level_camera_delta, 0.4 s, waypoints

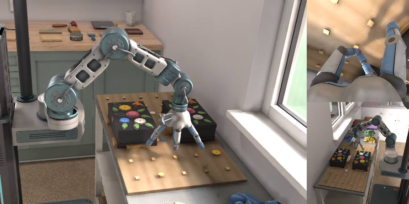R 142 764 1276, 0 100 0, 0 0 100, 2, tips 0 -10 158, 104 0 153, 0 12 158, -106 0 152. Base. Camera 837, 3 42 91, 100 -7 0

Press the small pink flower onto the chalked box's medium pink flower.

R448432555500502500498t500507496i495500502m500488493r504500502 B500500500
